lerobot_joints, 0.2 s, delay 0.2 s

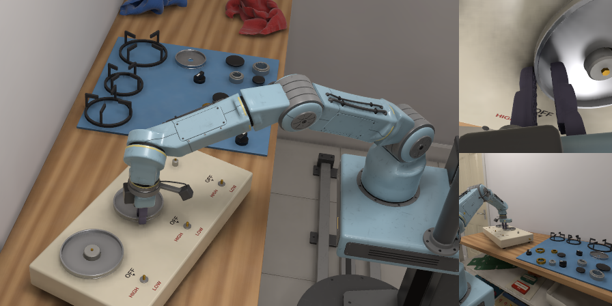R joints -37 57 -16 55 -9 81 -20, 646 347 91, 3 0 -100, 35 -94 1, 14. Torso joints 507. Base. Camera 424 1482 1252, 3 -77 -64, -99 -12 9
{"j1.pos": -37.5, "j2.pos": 57.1, "j3.pos": -16.2, "j4.pos": 54.5, "j5.pos": -9.2, "j6.pos": 81.0, "j7.pos": -20.1, "grip.pos": 19, "t1.pos": 507.4, "forward.pos": 0.0, "left.pos": 0.0, "turn_left.pos": 0.0}

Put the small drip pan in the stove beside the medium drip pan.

{"j1.pos": -37.1, "j2.pos": 54.9, "j3.pos": -16.4, "j4.pos": 54.8, "j5.pos": -10.4, "j6.pos": 83.4, "j7.pos": -21.3, "grip.pos": 19, "t1.pos": 507.4, "forward.pos": 0.0, "left.pos": 0.2, "turn_left.pos": 0.0}
